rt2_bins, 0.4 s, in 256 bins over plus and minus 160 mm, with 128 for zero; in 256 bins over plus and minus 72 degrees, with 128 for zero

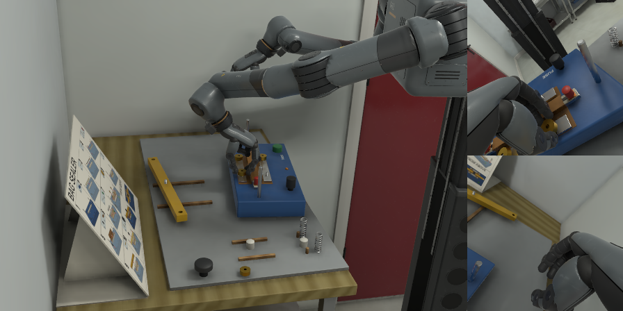R 480 -331 208, 0 -1 -100, 100 0 0, 27, tips 17 25 123, 25 68 124, 6 69 124, -13 40 66. L 496 -24 92, 1 1 -100, 99 11 1, 18, tips 17 -29 123, 25 -64 125, 6 -63 124, -14 -43 56. Base. Camera 591 1430 840, -4 -90 -44, -100 3 3

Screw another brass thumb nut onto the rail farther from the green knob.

0 128 128 128 128 128 128 183 128 128 128 128 128 128 128 128 128 128 128 128 127 128 128 127 128 201 191 128 131 128 128 125 128 128 125 128 128 128 128 128 128 128
